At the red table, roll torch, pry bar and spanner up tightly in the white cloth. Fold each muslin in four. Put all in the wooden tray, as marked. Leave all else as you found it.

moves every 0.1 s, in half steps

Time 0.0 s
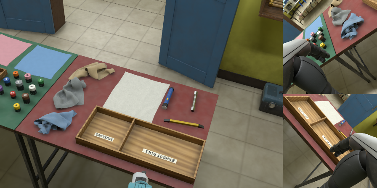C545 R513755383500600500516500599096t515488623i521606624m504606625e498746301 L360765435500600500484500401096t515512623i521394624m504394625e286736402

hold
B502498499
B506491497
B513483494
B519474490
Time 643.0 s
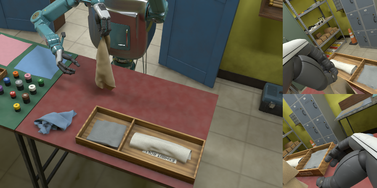C545 R430776571589531468466500406036t515522625i521572626m504572625e362772673 L467716563497593464436526572000t515455621i521447624m504445624e524670598

hold
hold
hold
hold
hold
hold
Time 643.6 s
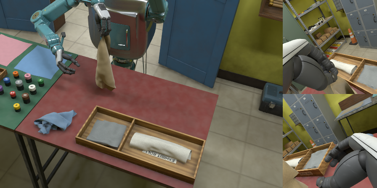C545 R430776571589531468466500406036t515522625i521572626m504572625e362772673 L467716563497593464436526572000t515455621i521447624m504445624e524670598

hold
hold
hold
hold
hold
R506478498500500497500
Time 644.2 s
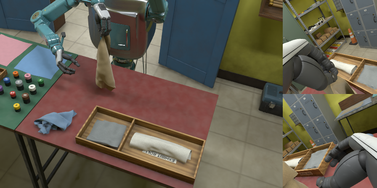C545 R430776571589531468466500406036t515522625i521572626m504572625e362772673 L467716563497593464436526572000t515455621i521447624m504445624e524670598

R513454494499498496500i500499500m500499500
R521436491498496494500
R525426490498496491500t500501500
R525418490497496490500i500499500m500499500
R528414490497496490500t501502500i500499500e505488458
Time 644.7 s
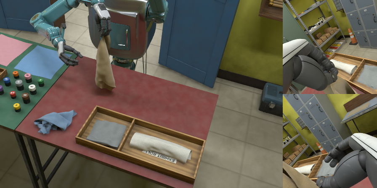C545 R436757569592524470469500405034t515522625i521571626m504571625e363772666 L467716563497593464436526572000t515455621i521447624m504445624e524670598

R530416489497496490500i500499500m500499500e508488452
R530420489497496490500t500501500i500499500e511492450
R532432489497496490500t500501500i500499500m500499500e517496451
R537444488495498491500t500502500i500498500m500498500e521500452
R538454487495498491500t500505499i500497499e526502456
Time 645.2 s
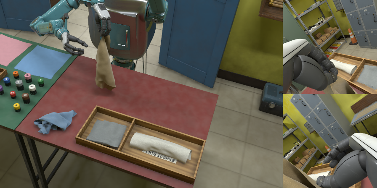C545 R445739566595515472472500404030t515524625i521569626m504569625e367770653 L467716563497593464436526572000t515455621i521447624m504445624e524670598

R540462486498498491500t500502500i500498500m500498500
R538466487498496491500
R537470488498498491500i500501500
R532474489498498494500i500499500
R527478491499498496500
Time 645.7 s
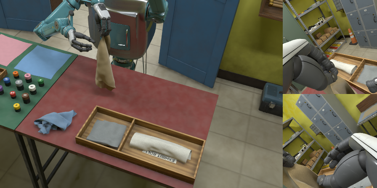C545 R455730563596508475475500403027t515526625i521568625m504568625e374770643 L467716563497593464436526572000t515455621i521447624m504445624e524670598

R515488496i500499500
R504496499499500498500
hold
hold
R505500496
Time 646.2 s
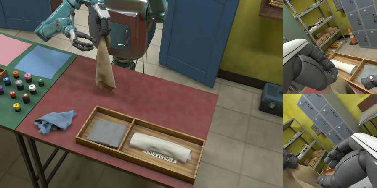C545 R456729562597507475475500403027t515526625i521567625m504568625e376771641 L467716563497593464436526572000t515455621i521447624m504445624e524670598

R511500494
R515500493
R518500493
R518500491
R518500491500502500500 L500500500500498500500
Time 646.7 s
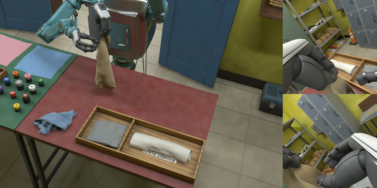C545 R460729560597507475475500403027t515526625i521567625m504568625e379771638 L467715563497593464435526572000t515455621i521447624m504445624e524670598

R517504492
R513508494500504500500
R507514497500508500500
R503518497500512500500
R502520499500512500500
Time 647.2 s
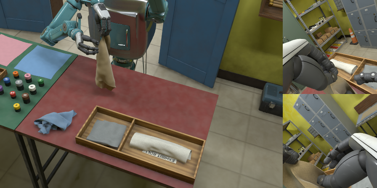C545 R462732559595507468468500405027t515526625i521567625m504568625e384775637 L467716563498593464435526571000t515455621i521447624m504445624e524670598

R500520500500512500500
R497524500500512500500 L500500497
R496524498500512500500 L500500497500498500500
R496524498500512500500 L499500496500494500500
R496526498500512500500 L497500497500494500500
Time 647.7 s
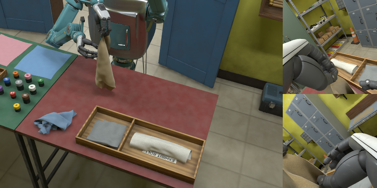C545 R461738558591507458458500409027t515526625i521567625m504568625e389782640 L467716562499593464433526570000t515455621i521447624m504445624e523670598

R496526498500512500500 L497500497500494500500
R497522497500512500500e516520513 L497500497500494500500
R497520497500510500500
R497516500500508500500 L499500498500496500500
R498508501 L500500497
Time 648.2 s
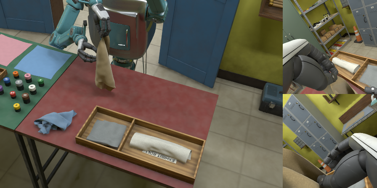C545 R460744557587507450450500413027t515526625i521567625m504568625e393787644 L467716562500593464430526567000t515455621i521447624m504445624e521671598

R500502500
hold
hold
R500500500
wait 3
R499500498 L500492500500498500500
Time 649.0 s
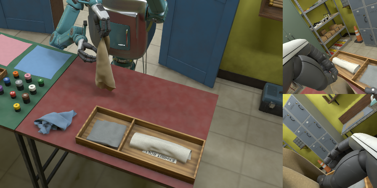C545 R460744557587507450450500413027t515526625i521567625m504568625e393787644 L467716561500593464430526567000t515455621i521447624m504445624e521671598

R496502495501502502500 L499484498500496500500
R495502494501502504500 L497480497500492500500
R495502494502502506500 L496478495500490500500
R494504492505502506500 L496474495499488498500
R492504493504504505500 L496472495499488498500e478496518
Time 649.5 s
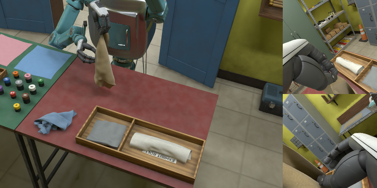C545 R459744556585511449449500414027t515526625i521567625m504568625e392786643 L466710561503593464425526561000t515455621i521447624m504445624e518671600

R492502493502504506500 L497474493500488500500e478492523
R492502493502502506500 L497474493500488500500e477492526
R494502492504502505500 L497474493500486500500e474492529
R493504495504504505500 L495474494500486500500e471494528
R493502495504504505500 L495472494500486500500e470496529
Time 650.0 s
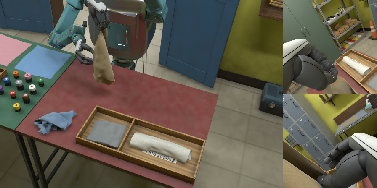C545 R457745554583516447446500416027t515526625i521567625m504568625e392784641 L466703559508593465418526552000t515455621i521447624m504445624e511669606

R493502495504504505500 L498472494500486500500e469498528
R493504495504504505500 L498474491499486498500e467502529
R493504498502504506500 L497476493497488500500e464504529
R492504496502504506500 L497478493498488501500e463508527
R492502496504504505500 L498478494500488500500e462512523
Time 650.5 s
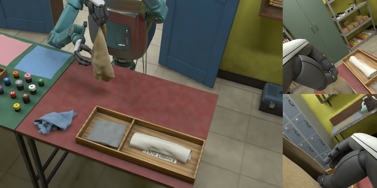C545 R455746553580522445443499418027t515526625i521567625m504568625e391783640 L465697557512593466413526541000t515455621i521447624m504445624e502670614

R493502498 L498482494500490500500e467512519
R494502499501502502500 L496486495e473510514
L499490498497498500500
L500496500
hold
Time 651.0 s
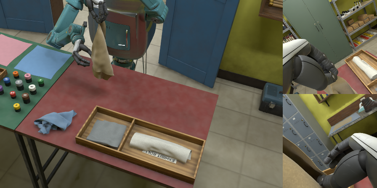C545 R454747552579524444442500419027t515526625i521567625m504568625e391783640 L465693556514593466411526537000t515455621i521447624m504445624e497672617

hold
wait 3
L500500500503500500500
Rt500501500m500499500
R500504500501502502500
R501508502i500499500
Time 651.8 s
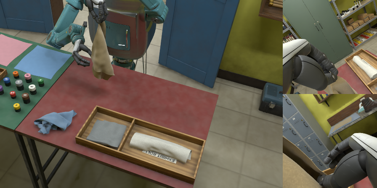C545 R454747552579524443442500419026t515526625i521567625m504567625e391783640 L465693556514593467411526537000t515455621i521447624m504445624e497672617

R503510503501504502500
R503510503501504502500t500503499
R503510503501504502500t500501500m500499500
R503510503501504502500t500501500m499500500
R503508503t500504499i500497499m500499499
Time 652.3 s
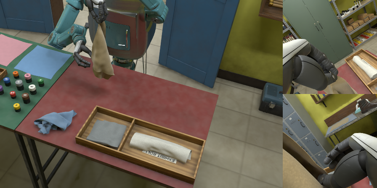C545 R454750553576526441439500421023t515528624i521566625m504566625e392785641 L465693556514593467411526537000t515455621i521447624m504445624e497672617

R504506502t500502500i500498500m500498500
R504506502t500504500i500496500m500496500
R503506503
R504504505t500504500i500496500m500495500
R504502505t500504500i500496500m500495500
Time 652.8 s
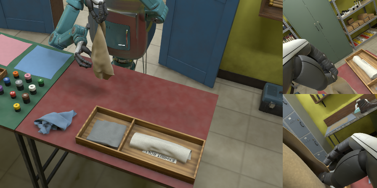C545 R455751554576526441439500421014t516533624i521561625m504562625e393786641 L465693556514593467411526537000t515455621i521447624m504445624e497672617

R504500505t500504500i500496500m500495500
Rt500504500i500496500m500495500
R501500502t499504500i500496500m500495500
R501500502t499504500i500495500m500495500
Rt500504500i500495500m500495500
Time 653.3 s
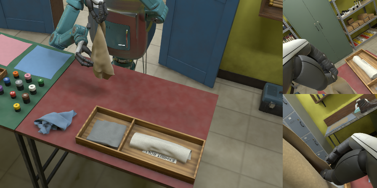C545 R456752554576526441439500421002t515538624i521555625m504554625e394786642 L465693556514593467411526537000t515455621i521447624m504445624e497672617

Rt500504500i500495500m500495500
Rt500504500i500495500m500495500
Rt500506500i500494499m500495500
Rt500507499i500494498
Ri499495498
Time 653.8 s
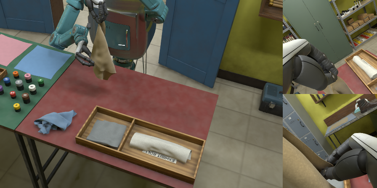C545 R456752555576526441439500421000t515539626i522552626m504550627e394786642 L465693556514593467411526537000t515455621i521447624m504445624e497672617

Rt501514495i498491497m501495497
Rt502520492i498487495m501493496
Rt502521492i498486495
hold
Rm501493496
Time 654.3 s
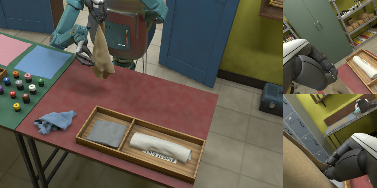C545 R456751554576526441439500421000t514540625i520550625m504549626e394786642 L465693556514593467411526537000t515455621i521447624m504445624e497672617

hold
hold
hold
hold
hold
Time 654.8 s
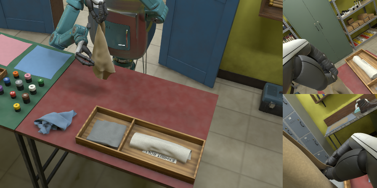C545 R456751554576526441439500421000t514540625i520549625m505549626e394786642 L465693556514593467411526537000t515455621i521447624m504445624e497672617

hold
hold
hold
hold
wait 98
R497498503501498502500 L504504499498504501500
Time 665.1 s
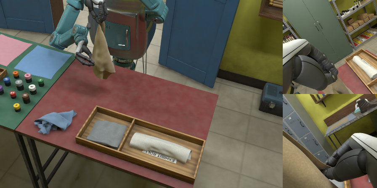C545 R456751554576526441439500421000t513540625i520549625m505549626e394786642 L465693556514593467411526537000t515455621i521447624m504445624e497672617

R494496505503496503500 L507506499498512501500
R491494505504494505500 L511508501500520503500e552468501
R488494504504492505500 L514510502500526503500e566466493
R487494506505490506500 L516510500500530503500e572470488
R486494508505490506500e465474498 L514512502500530503500e571478483
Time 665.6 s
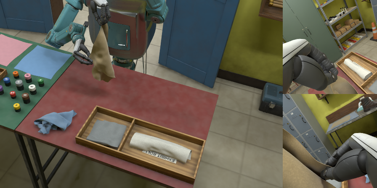C545 R453750556578531446443500418000t513540625i520550625m505549626e388782641 L467696556505593464419525553000t515455621i521447624m504445624e510665616

R485492507503490507500 L514512502498530504500e572484478
R485492507503490507500 L514512502498530504500e571490476
R488492507505490506500 L516512500500530503500e568494476
R486494508505490506500 L514512499501528504500e565500473
R485492507505490506500 L514514499501528504500e565508466
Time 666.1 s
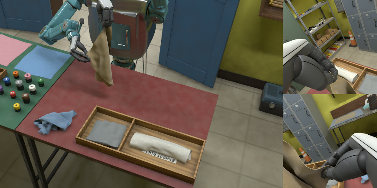C545 R450749558581538455451500413000t513540625i520550625m505549626e380776641 L470699556492593464435523573000t515454621i521447624m504445624e528662610

R485492507505490506500 L514514502501530504500e565516460
R486492508505490509500 L514516502501530504500e565520460
R486494511503490510500 L514518502501528504500e563526460
R483492511503490510500 L514518502504528505500e560532459
R485492510504490512500 L514518502504530505500e559538458
